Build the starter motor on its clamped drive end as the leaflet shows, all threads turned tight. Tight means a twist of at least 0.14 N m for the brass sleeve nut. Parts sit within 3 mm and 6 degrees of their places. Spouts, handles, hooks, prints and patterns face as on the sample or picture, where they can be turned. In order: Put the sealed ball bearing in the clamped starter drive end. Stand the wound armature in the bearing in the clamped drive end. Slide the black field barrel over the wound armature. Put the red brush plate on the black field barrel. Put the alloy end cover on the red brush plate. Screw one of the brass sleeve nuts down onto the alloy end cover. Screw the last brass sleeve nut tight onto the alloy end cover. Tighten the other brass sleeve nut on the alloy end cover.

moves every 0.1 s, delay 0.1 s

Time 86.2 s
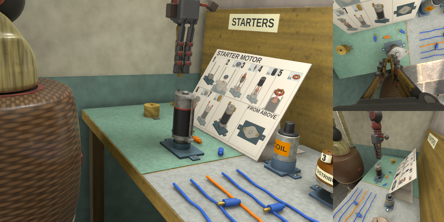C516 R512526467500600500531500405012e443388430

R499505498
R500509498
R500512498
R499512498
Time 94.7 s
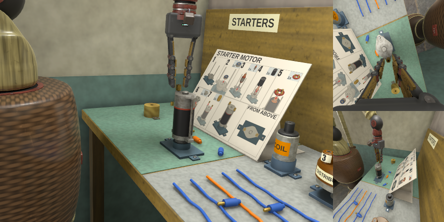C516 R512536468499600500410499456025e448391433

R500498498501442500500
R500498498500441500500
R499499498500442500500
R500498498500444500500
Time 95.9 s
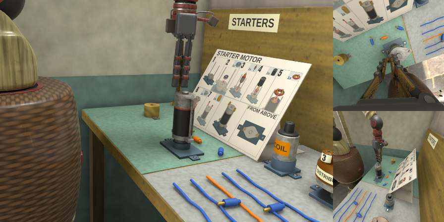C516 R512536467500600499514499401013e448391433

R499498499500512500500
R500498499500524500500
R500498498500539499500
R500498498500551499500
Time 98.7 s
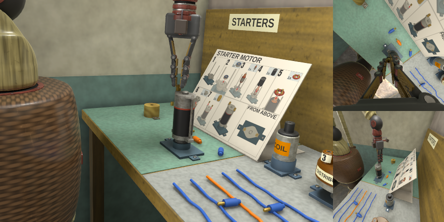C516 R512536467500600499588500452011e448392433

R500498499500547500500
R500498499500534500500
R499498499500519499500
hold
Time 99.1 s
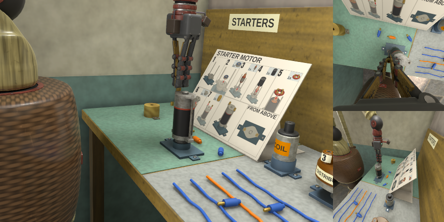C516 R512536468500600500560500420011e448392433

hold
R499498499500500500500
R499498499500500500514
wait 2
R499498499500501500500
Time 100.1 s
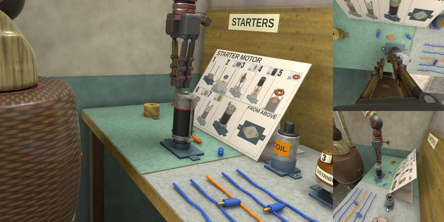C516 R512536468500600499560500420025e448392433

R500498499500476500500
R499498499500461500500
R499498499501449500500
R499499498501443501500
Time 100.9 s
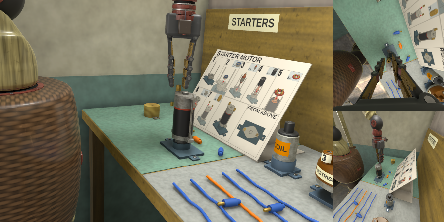C516 R512536468501600499596500529025e447392433

R500498498500441501500
R500499498500442500500
R500499499501442500500
R499498498501442500500
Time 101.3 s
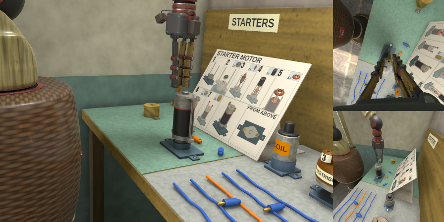C516 R512536467500600500534500594025e447392432

R499498498500442501500
R499498498500442500500
R500499499500441500500
R500499499501441500500
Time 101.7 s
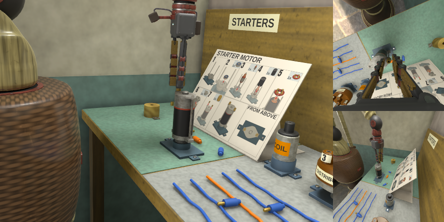C516 R512536467500600500463500593025e447392432

R500499499500442501500
R500498498500442501500
R500498499500442500500
R500498499501441500500
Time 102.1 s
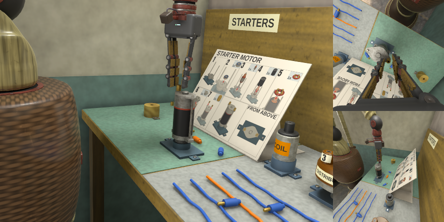C516 R512536467500600500404500527025e448392432

R499499499501441500500
R500499499501442501500
R500499499500442500500
R500498499500442500500
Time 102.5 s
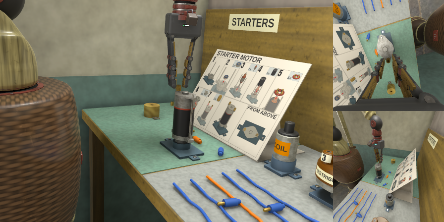C516 R512536467499600500410499456025e448392433

R499498499500442500500
R499498499501442501500
R499499499501443501500
R499499498501453500500
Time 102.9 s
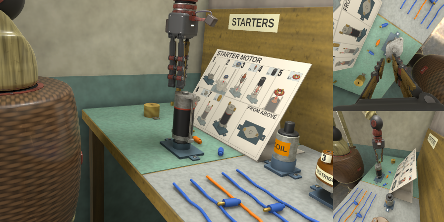C516 R512536468499600500480499402025e448392433

R499499498500465500483
R499498499500481500500
R500498499500492500500
hold
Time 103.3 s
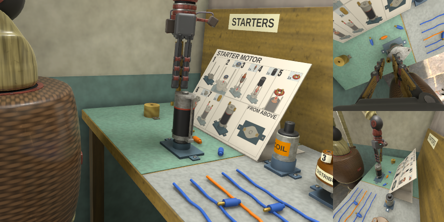C516 R512536468499600499513499401025e448392433

hold
hold
R499498498500502500500
R499498498500512500500
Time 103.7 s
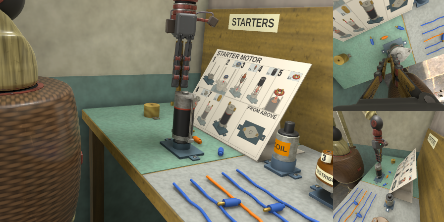C516 R512536468500600499514499401012e448392433

R500498498500524500500
R500498498500539499490
R500498498500551499500
R499498498500558499500
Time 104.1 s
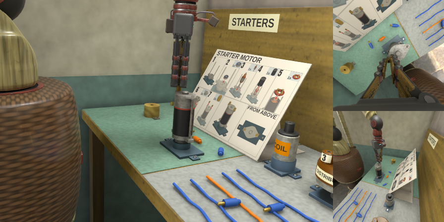C516 R512536468500600500474500404012e448392432

R499498498499559500500
R499498497499558500500
R499498497500558500500
R498498497500559500500
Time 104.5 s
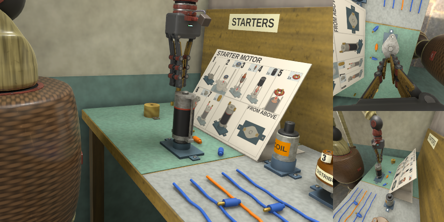C516 R512536468500600500407500463011e447392432

R498498498499559500500
R498499498499558500500
R498499498499558500500
R498499498500558500500
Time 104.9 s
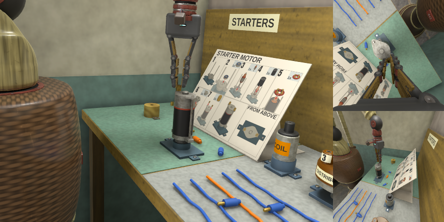C516 R512536467500600500406500534011e447392432

R498499498500559500500
R498499498500559500500
R498499499500559500500
R498499499499558500500
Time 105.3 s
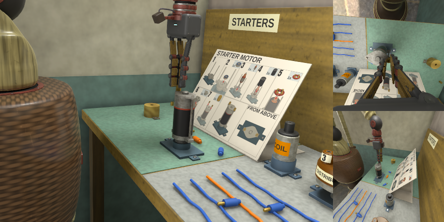C516 R512536467500600500461500592011e447392432

R498499499499558500500
R498499499499558500500
R498499500500559500500
R498499500500558500500
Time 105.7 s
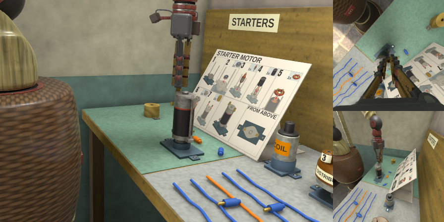C516 R512536467500600500550500586011e447392432

R498499500499558499500
R499499500499558499500
R499499500500559500500
R499499500500559500500
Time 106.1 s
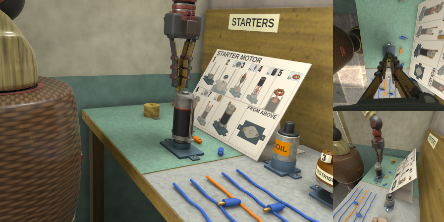C516 R512536467500600499595500532011e447392433

R499499499500558499500
R500499499500558499500
R500499499500557499500
R500499499500547499500
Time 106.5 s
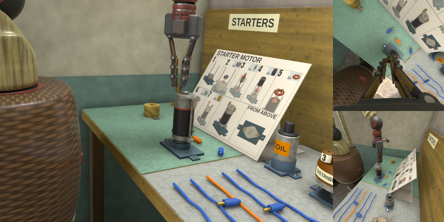C516 R512536468500600500583500444011e448392433

R500499499500534499500
R500499499499519499500
hold
hold
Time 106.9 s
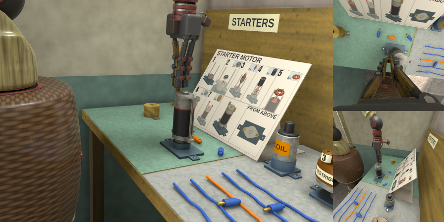C516 R512536468500600499560500420011e448392433

R499499498500500500500
hold
hold
R499499498500500500514
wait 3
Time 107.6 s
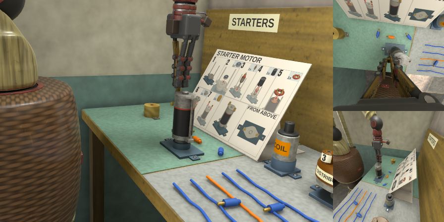C516 R512536468500600500560500420011e448392433

hold
R500498499500499500500
R500498499500489500500
R500498499500476500500
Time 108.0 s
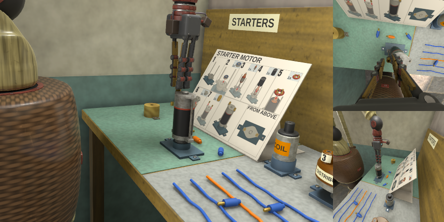C516 R512537467499600499564500423025e448392433

R500498499501460500500
R499498499501449500500
R499499498501443500500
R499499498500442500500
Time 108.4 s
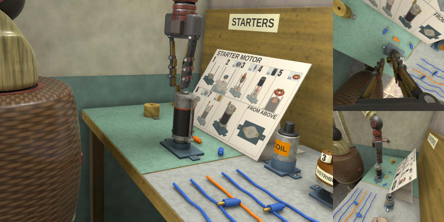C516 R512536468500600499595500469025e447392432

R499499498500442500500
R499498498500442501500
R499498498501442501500
R500499498501441501500
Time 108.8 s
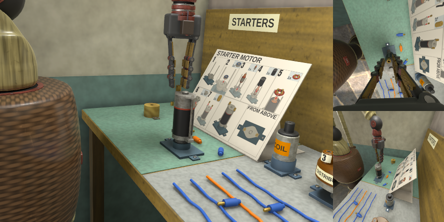C516 R511536467500600500582500557025e447392432

R500499498501441500500
R500499498500442500500
R500498498500442500500
R499498498500442501500
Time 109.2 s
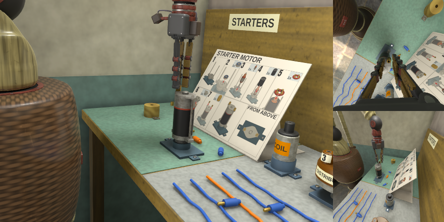C516 R512537467500600500514500599025e447392432

R500498499500442501500
R500499499501441500500
R500499499501441500500
R500499498501442500500
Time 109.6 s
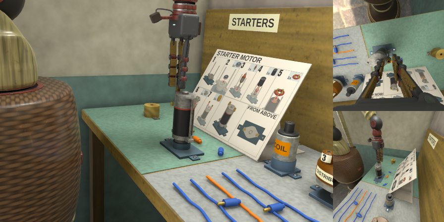C516 R512537467500600500436500577025e447392432

R500498499500442500500
R500498499500442500500
R500498499500441500500
R500499499500441501500
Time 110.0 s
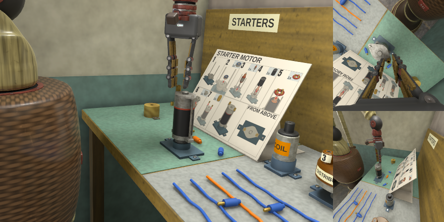C516 R512536467500600500400500506025e447392432

R500499499500442501500
R500499499501442500500
R499498499501442500500
R499498499501442500500
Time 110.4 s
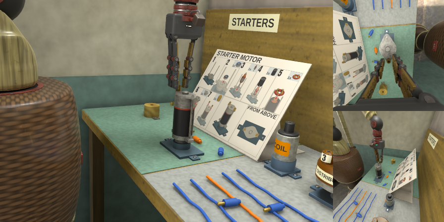C516 R512537467500600500428500431025e448392432

R499498499500442500500
R499499499500443500500
R499499499500453501500
R499498499501465501482
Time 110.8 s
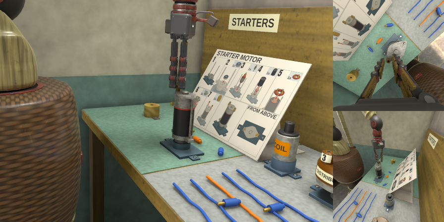C516 R512537467500600499496499400025e448392433

R500498499501481500500
R500498498500492500500
hold
R499499499500500500500
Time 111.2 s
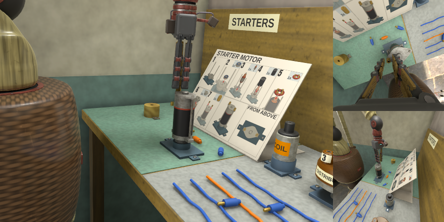C516 R512536467499600499514499401025e448392433

R499499499
R499498499500502500500
R500498499500512500500
R500498499500524499500
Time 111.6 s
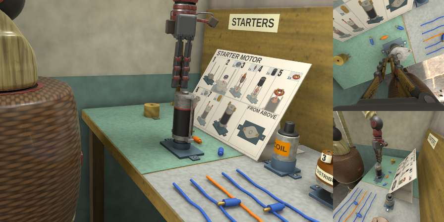C516 R512537468499600499508499400012e448392433

R500498498500539499500
R500498498500551499500
R500498498500557500500
R500498498500558500500
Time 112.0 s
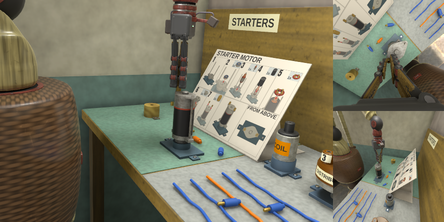C516 R512537468500600500445499416011e448392433

R499498498500558500500
R499498498500559499500
R499498498499559499500
R499498498499558500500
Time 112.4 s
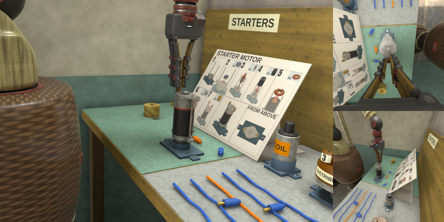C516 R512537467500600500401500483011e447392432

R499498498500558500500
R499498498500558500500
R498498498500559500500
R498498498500559500500
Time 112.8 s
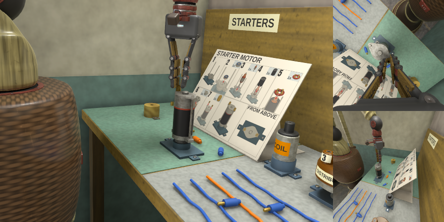C516 R512537467500600500415500552011e447392432

R498498498499558500500
R498498498499558500500
R498498498499558500500
R498498498500559500500
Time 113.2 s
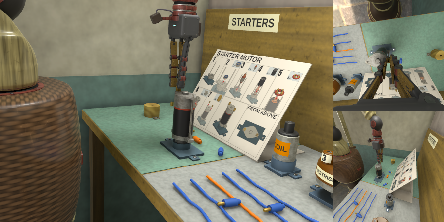C516 R512537467500600500480500598011e447392432

R498498499499559500500
R498498499499558500500
R499498499499558499500
R499498499500558499500
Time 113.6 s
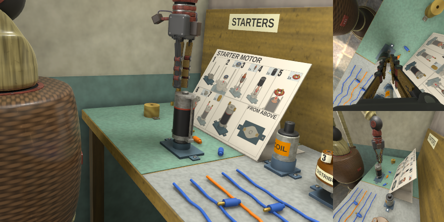C516 R512537467500600500559500581011e447392432

R499498499500559499500
R499498499500559500500
R499498499500558500500
R499498499500558499500
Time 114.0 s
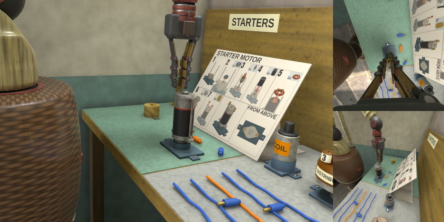C516 R512537467500600500599500512011e447392432

R499498499499559499500
R499498499499557500500
R499498499500547500500
R499498498500534500500
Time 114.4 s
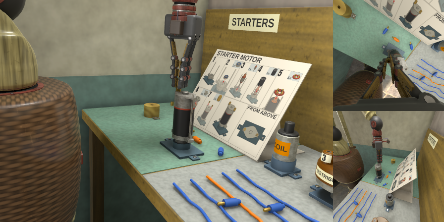C516 R512537468500600500573500432011e447393432

R499498498500519500500
hold
hold
hold
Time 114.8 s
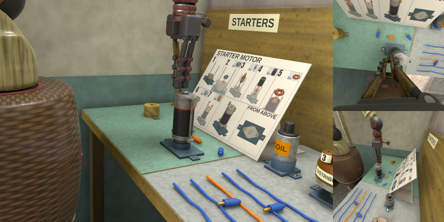C516 R512537468500600500560500420011e447393432

R499498498500500500525
hold
hold
hold
hold
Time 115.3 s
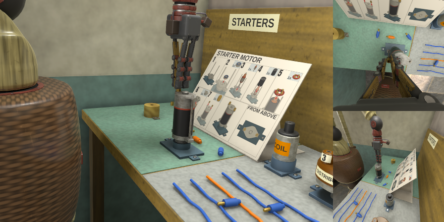C516 R512537467500600500560500420023e447392432

R500498500
R500496500
R500493499
R500488499
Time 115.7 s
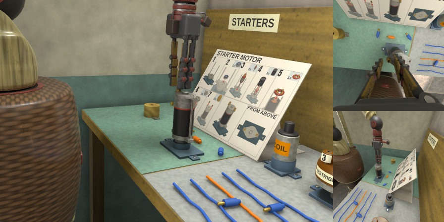C516 R512536468500600500560500420036e447392432

R498486501500498500500
R497485508500494500500
R495488516501488500496
R493492527501480500500
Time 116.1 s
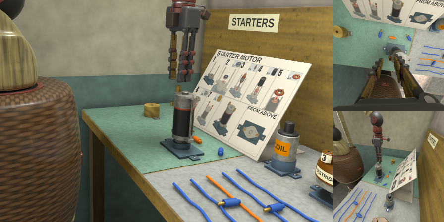C516 R511531471500600500567500425036e444391432

R490498537502474500500
R489503546502468500500
R489507552503464500500
R490510554503461500500
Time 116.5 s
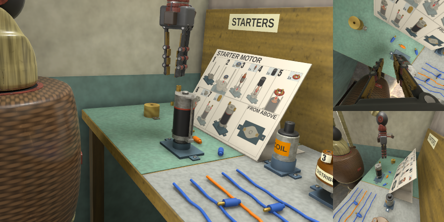C516 R507532489500600501592501460032e445393440

R493511555503460500500
R495512555504460499500
R497513556504461499500
R498514555504461499500
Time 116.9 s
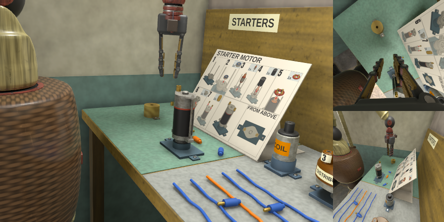C516 R504538515499600504598500522032e450399452

R501515555504460499500
R503516555504460498500
R505516555504461498500
R506516555504461497500
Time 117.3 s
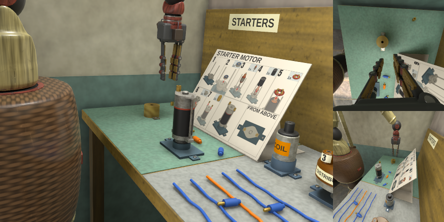C516 R505544536498600507576497565032e455409467

R508517554505461497500
R509518553505460497500
R510518553504461497500
R511518552504462496500
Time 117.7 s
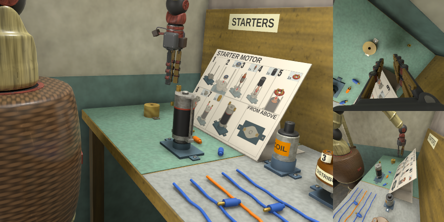C516 R508552558497599510530491595032e460422481

R511519548504464496500
R510518541504469496500
R508517532504476497500
R506515521503484498500
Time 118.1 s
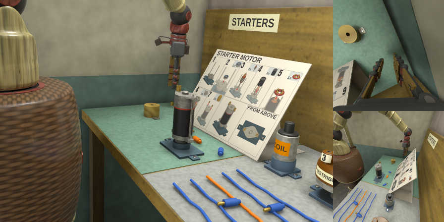C516 R512561578497599512483487598032e464437492

R504512513502490499500
R502508506502495499500
R500505502
hold
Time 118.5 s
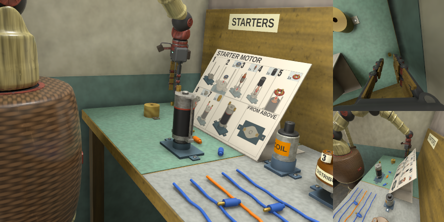C516 R513564581497599514476486596032e465442494

hold
hold
R500499498
hold
hold
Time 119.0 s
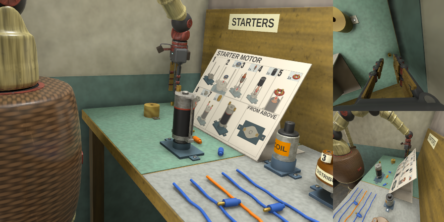C516 R513565580497599514477486596032e465442494

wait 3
R499499499
R499500499502499500500
R498505499505499501500
R498510499507499502500
